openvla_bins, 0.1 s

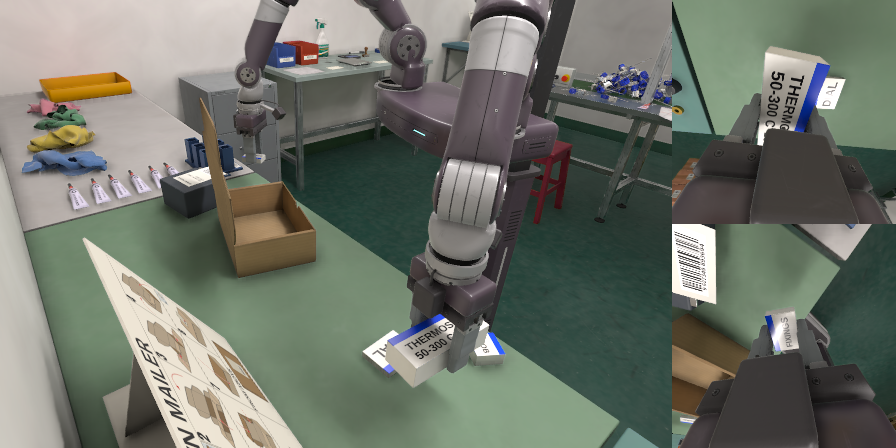R -229 -192 1183, -3 86 51, 23 -49 84, 35. L 136 159 561, -2 86 51, -56 -43 70, 58. Base. Camera 545, 2 -86 -51

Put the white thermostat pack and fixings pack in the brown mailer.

130 127 122 127 122 124 92 117 120 141 128 128 128 154 128 128 128
